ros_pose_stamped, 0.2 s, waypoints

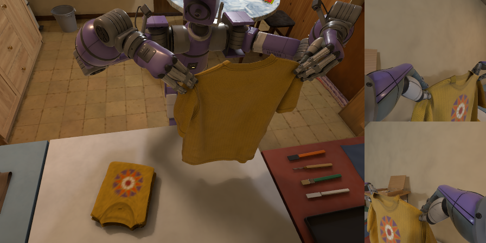R 560 -152 1340, 20 72 -67, 89 16 43, 0, tips 18 39 125, 23 52 126, 8 49 126, -12 47 122. L 558 143 1342, 20 -71 -67, -89 16 -43, 0, tips 16 -40 125, 22 -52 126, 6 -48 126, -12 -47 122. Base. Camera 948 -264 1695, -60 16 -79, 18 98 5
right_pose: {position: {x: 0.5603, y: -0.1522, z: 1.3403}, orientation: {x: -0.524, y: -0.749, z: -0.383, w: 0.136}}
right_gripper: {position: 0.0000}
right_thumb: {thumb_x: 0.0176, thumb_y: 0.0387, thumb_z: 0.1255}
right_index: {index_x: 0.0232, index_y: 0.0515, index_z: 0.1261}
right_middle: {middle_x: 0.0080, middle_y: 0.0491, middle_z: 0.1263}
right_ring: {ring_x: -0.0122, ring_y: 0.0468, ring_z: 0.1217}
left_pose: {position: {x: 0.5578, y: 0.1429, z: 1.3417}, orientation: {x: 0.525, y: -0.748, z: 0.382, w: 0.135}}
left_gripper: {position: 0.0000}
left_thumb: {thumb_x: 0.0164, thumb_y: -0.0400, thumb_z: 0.1255}
left_index: {index_x: 0.0221, index_y: -0.0524, index_z: 0.1262}
left_middle: {middle_x: 0.0055, middle_y: -0.0480, middle_z: 0.1257}
left_ring: {ring_x: -0.0123, ring_y: -0.0469, ring_z: 0.1219}
base: {forward: 0.0000, left: 0.0000, turn_left: 0.000}

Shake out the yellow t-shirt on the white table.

right_pose: {position: {x: 0.5599, y: -0.1553, z: 1.3403}, orientation: {x: -0.523, y: -0.748, z: -0.385, w: 0.135}}
right_thumb: {thumb_x: 0.0194, thumb_y: 0.0741, thumb_z: 0.1082}
right_index: {index_x: 0.0186, index_y: 0.0305, index_z: 0.1163}
right_middle: {middle_x: 0.0047, middle_y: 0.0394, middle_z: 0.1198}
right_ring: {ring_x: -0.0122, ring_y: 0.0472, ring_z: 0.1217}
left_pose: {position: {x: 0.5584, y: 0.1460, z: 1.3417}, orientation: {x: 0.524, y: -0.748, z: 0.385, w: 0.133}}
left_thumb: {thumb_x: 0.0195, thumb_y: -0.0749, thumb_z: 0.1078}
left_index: {index_x: 0.0188, index_y: -0.0312, index_z: 0.1161}
left_middle: {middle_x: 0.0052, middle_y: -0.0372, middle_z: 0.1198}
left_ring: {ring_x: -0.0123, ring_y: -0.0468, ring_z: 0.1219}
base: {forward: -0.0001, left: 0.0001, turn_left: 0.000}
